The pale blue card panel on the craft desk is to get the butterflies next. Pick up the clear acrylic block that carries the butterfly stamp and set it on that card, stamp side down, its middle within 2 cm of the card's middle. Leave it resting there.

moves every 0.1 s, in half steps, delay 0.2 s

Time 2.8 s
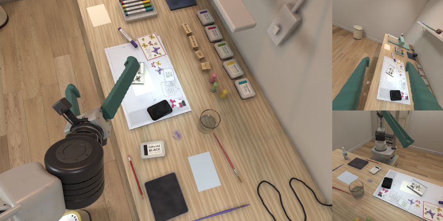C567 R461662347489559580589470534190e385548183

hold
R507508509500502502500
R518524522500504504487
R528542539497508508500
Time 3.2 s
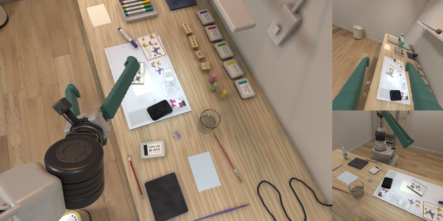C567 R461662348490559580590470533190e386548184

R537552550497512512474
R542560559499516514500
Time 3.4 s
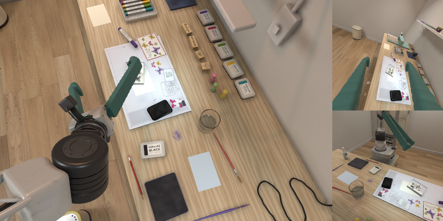C567 R464666352490559580591473531182e390549188

R544568561498520516476
R542572563498522518500
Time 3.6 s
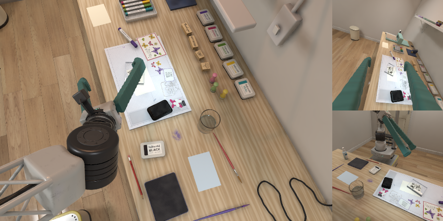C567 R469673358491560580594479527165e396551194

R538574562498524518482
R532576562498522518500
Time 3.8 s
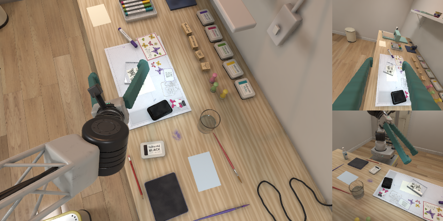C567 R473680365493560580597486520150e402554201

R524574557496520516500
R519570550497516512500
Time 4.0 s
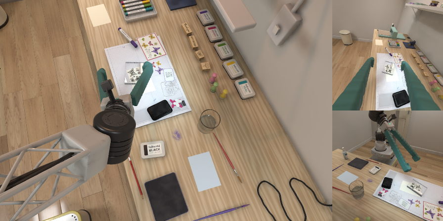C567 R476689371495561579599493512138e407557208

R510560541497510508500
R507550531500506504500
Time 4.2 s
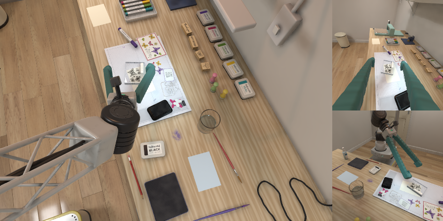C567 R478696377496562578600498506138e411560215

R502536522
R501522514
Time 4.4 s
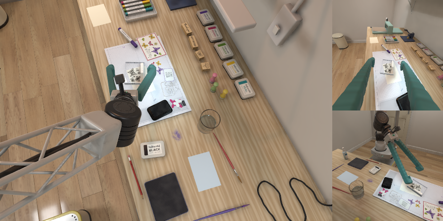C567 R479702381497563578600500504138e413562219

R499508506
hold
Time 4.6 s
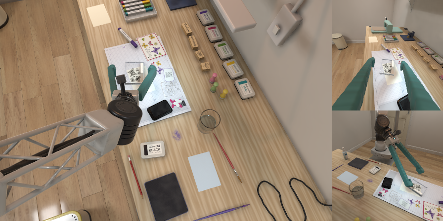C567 R479705382497562578600500504138e414563222

hold
hold
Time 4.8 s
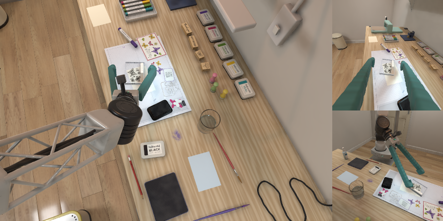C567 R479705382497562578600500504138e414563222

R501518510498502500489
R502536522498502500476
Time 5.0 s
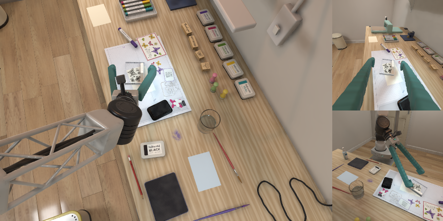C567 R479705382497562578600500504138e414563222

R501546528
R501540524500502500463
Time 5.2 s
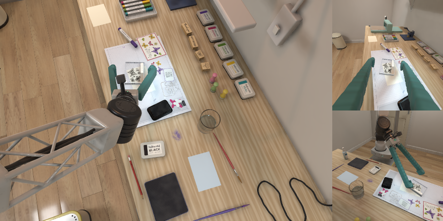C567 R479709385498563578600500503138e416564225

R500532520
R499524514500500500460
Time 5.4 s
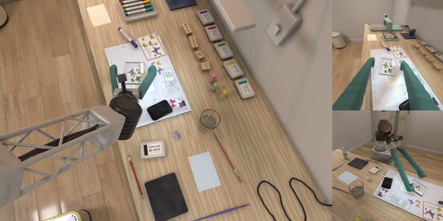C567 R479713387498563578600500503135e417567228

R499514508502500500460
R500506504502500500460
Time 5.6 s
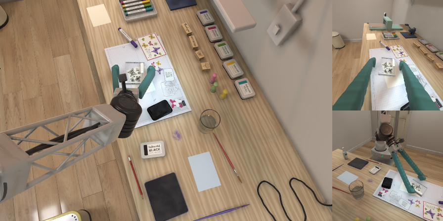C567 R479716389498563577600500502118e419568230

R500502502500500500467
hold
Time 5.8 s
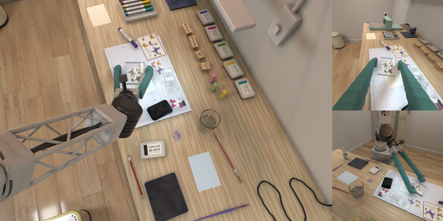C567 R479717390498563578600500502100e419568231

hold
hold
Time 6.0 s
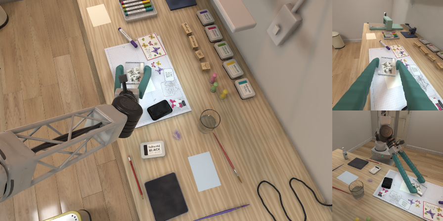C567 R479717390498563578600500502087e419568231

R500480496500500500490
R505462488500500500490
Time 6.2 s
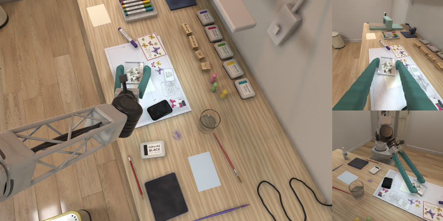C567 R479717390498563578600500502087e419568231

R515444471502502498500
R523438452504504498500
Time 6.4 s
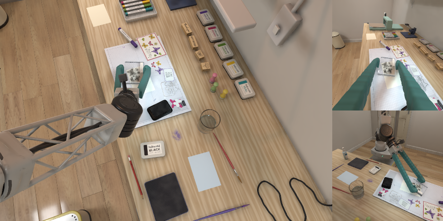C567 R480714389498563578600500502087e418567229

R534442429504508498500
R543452414502512498500
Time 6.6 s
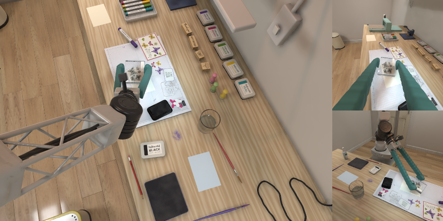C567 R483705382500561579600499500087e416564223

R548464407502514498500
R548474403500516500500
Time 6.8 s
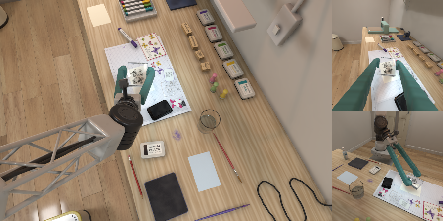C567 R487702375503560580600499497087e413561216

R550484403498520500500
R552488405496522500500
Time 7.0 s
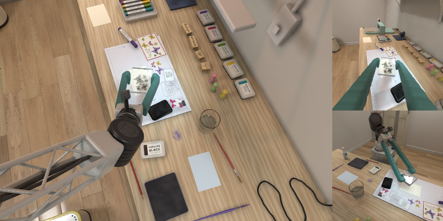C567 R492699365507559580600499492087e411558209

R552492403496522500500
R554494403496522500500
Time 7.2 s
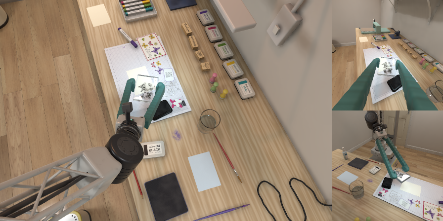C567 R497698355514559579599499484087e408556203

R556498403496522500500
R556500403496524502500
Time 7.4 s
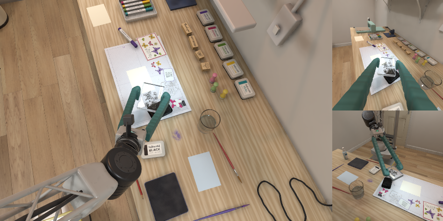C567 R503697344519560578597499477087e405554198

R558506404496524502500
R558506406498524500500
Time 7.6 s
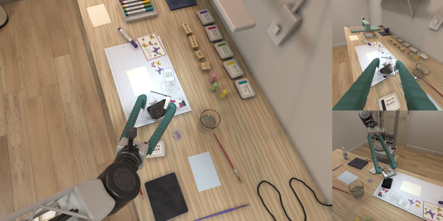C567 R509697334525560576595500469087e403552193

R560510408496524500500
R562512408496522502500
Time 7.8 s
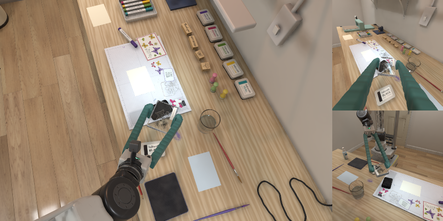C567 R515697324531560574592500461087e402552190

R564514410496522502500
R566516410498522500500
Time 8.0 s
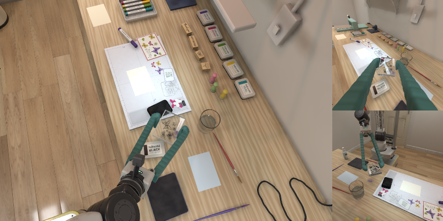C567 R522699315536561571589500455087e401551187

R568518413496520500500
R571522417496518502500
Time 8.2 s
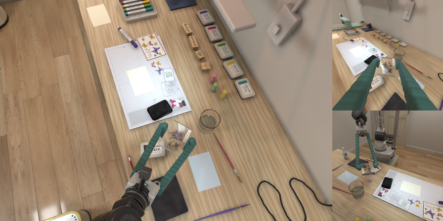C567 R529700305541561568586500448087e402551185

R572526425496516502500
R571526435498514500500
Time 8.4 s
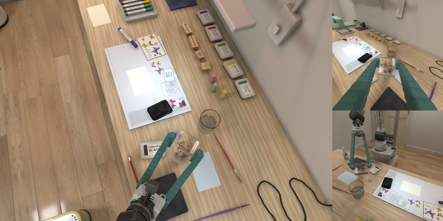C567 R536703296544562565582501443087e404551184

R566526449498510498500
R560526462
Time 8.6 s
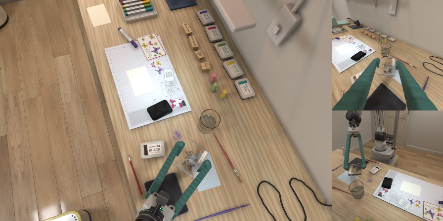C567 R543705289547562563580501440087e408552184

R549522477
R535516488
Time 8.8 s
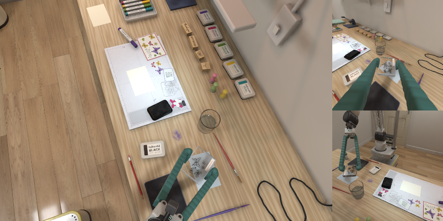C567 R550708285548562562579500439087e413554184

R519508496
hold
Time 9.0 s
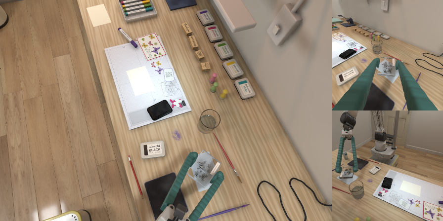C567 R554710283548562562579500439087e417555184

hold
hold
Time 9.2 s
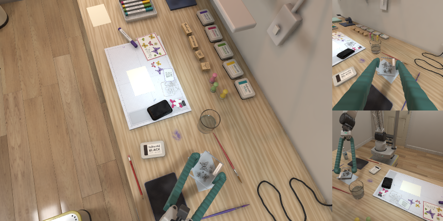C567 R555711283549562561579500438087e418555185

R500516498
R502532496
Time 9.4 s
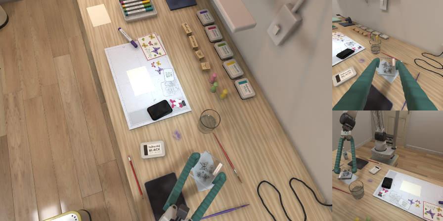C567 R555711283549562561578500438087e418555185

R504538496
R502530498
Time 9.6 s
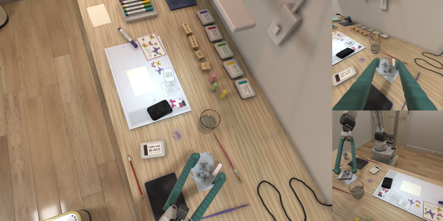C567 R555714283549563561579499438087e420556185

R500520500500500502500
R498514500
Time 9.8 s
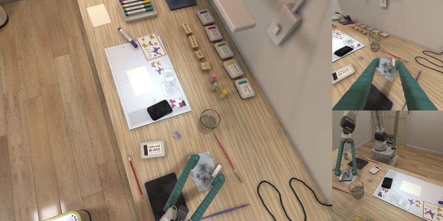C567 R555718282549562561579500438087e423557186

hold
hold
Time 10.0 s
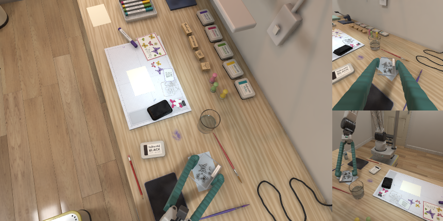C567 R555719283548563561578500438087e424558187

hold
R500504500500500500517
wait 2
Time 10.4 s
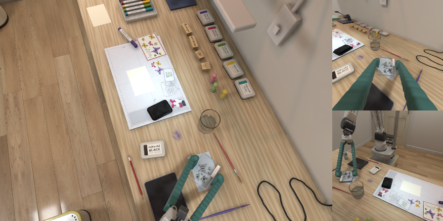C567 R555719283548563561578500438087e424558187

hold
hold
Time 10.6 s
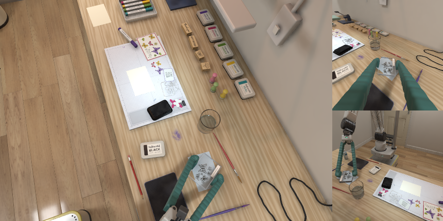C567 R555719282548563561578500438087e424558187

hold
R500496498500500500511
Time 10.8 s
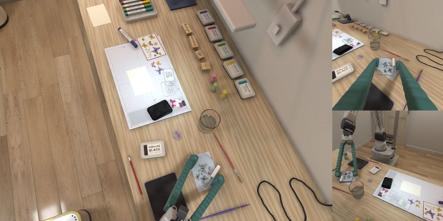C567 R555720283548563561578500438101e424558187

R497480494
R491462487500500500527
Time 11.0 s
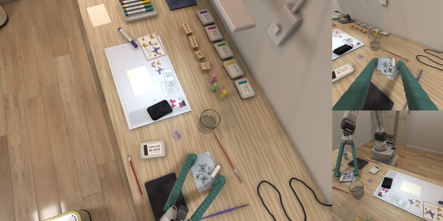C567 R555720283548563561578500438105e424558187

R482442476
R473430467500500500518
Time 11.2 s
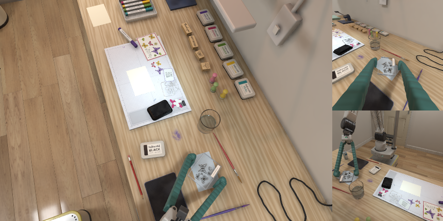C567 R555717282548563561579500438116e421556185

R462422456
R459428451
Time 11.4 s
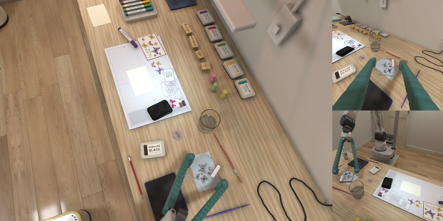C567 R553711279548562561578500438132e413553181

R463442454
R472460463
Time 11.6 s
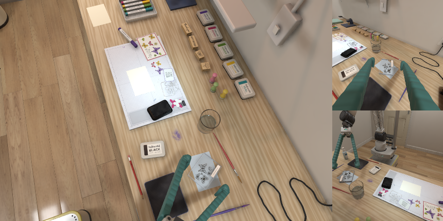C567 R548702274548562562579500438138e404551177

R484478478
hold
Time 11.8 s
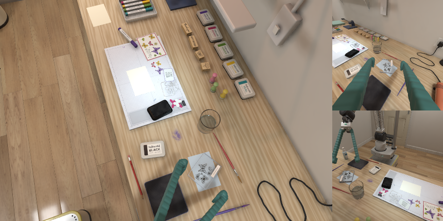C567 R545697269548562562578500438138e398549174

hold
hold
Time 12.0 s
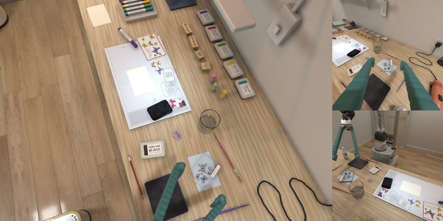C567 R543695267548562561578500438138e396549173

hold
hold
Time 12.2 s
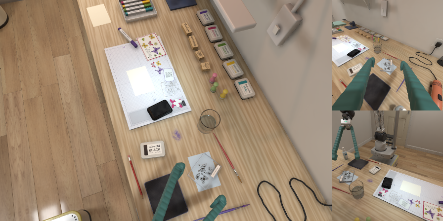C567 R543695267548562561579500438138e396549173

hold
hold
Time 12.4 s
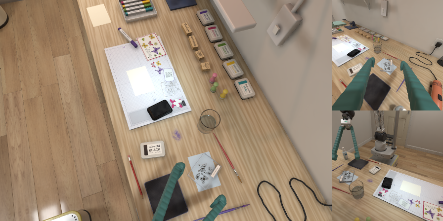C567 R543695267548563561579500438138e396549173

hold
hold
